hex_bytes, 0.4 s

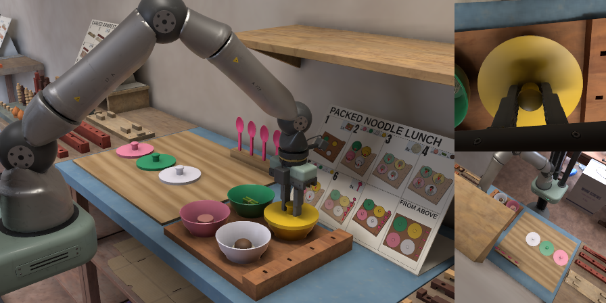R 143 565 1087, 0 100 1, 62 1 -78, 27. Base. Camera 650, -1 36 93, 100 2 0

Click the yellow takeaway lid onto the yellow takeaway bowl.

8057F980C7EB7EC7FFA38800800800
